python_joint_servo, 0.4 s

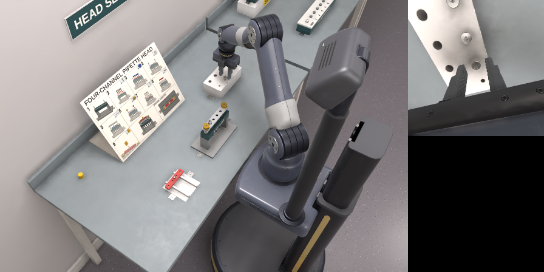R joints 35 49 73 0 58 -125, 488 -305 92, 0 0 -100, -100 1 0, 32. Torso joints 549. Base. Camera -111 793 1262, 33 -51 -79, -84 -55 1
arm.servo_j([0.618, 0.849, 1.273, -0.003, 1.018, -2.176])
arm.gripper.move(0.032)
torso.move(0.549)
base.move(0.000, 0.000, 0.000)

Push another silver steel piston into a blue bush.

arm.servo_j([0.618, 0.872, 1.283, -0.004, 0.982, -2.175])
